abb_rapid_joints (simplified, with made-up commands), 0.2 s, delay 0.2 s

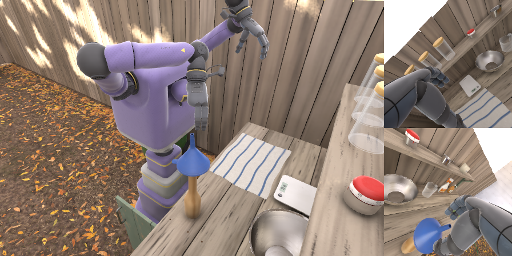R joints 140 39 -118 108 90 -102 112, 460 -279 1326, 0 -3 -100, 55 -83 2, 56, tips 16 4 105, 26 76 107, 7 76 107. L joints 129 14 -80 79 88 -99 64, 470 39 1462, 0 0 -100, -100 1 0, 83, tips 17 11 104, 26 -92 107, 7 -92 107. Torso joints 471. Camera 754 -744 1685, -47 67 -58, 82 58 0
T_ROB_R: MoveAbsJ [139.9,39.4,-117.6,108.0,90.4,-102.2,112.0], v10, fine, tool0;
T_ROB_R: g_MoveTo 55.8;
T_ROB_R: Set_thumb [16.5,4.4,105.4];
T_ROB_R: Set_index [26.3,75.8,106.6];
T_ROB_R: Set_middle [7.2,75.8,106.6];
T_ROB_L: MoveAbsJ [128.8,14.1,-80.4,78.9,88.1,-99.2,64.4], v10, fine, tool0;
T_ROB_L: g_MoveTo 82.6;
T_ROB_L: Set_thumb [16.8,10.8,104.2];
T_ROB_L: Set_index [26.3,-91.8,106.6];
T_ROB_L: Set_middle [7.2,-91.8,106.6];
Set_torso [471.0];

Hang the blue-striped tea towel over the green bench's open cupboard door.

T_ROB_R: MoveAbsJ [133.4,29.3,-114.9,109.4,89.2,-95.2,116.5], v300, fine, tool0;
T_ROB_R: g_MoveTo 55.7;
T_ROB_R: Set_thumb [16.6,4.3,105.1];
T_ROB_R: Set_index [26.3,75.6,106.6];
T_ROB_R: Set_middle [7.2,75.6,106.6];
T_ROB_L: MoveAbsJ [128.8,14.1,-80.4,79.0,88.1,-99.2,64.4], v10, fine, tool0;
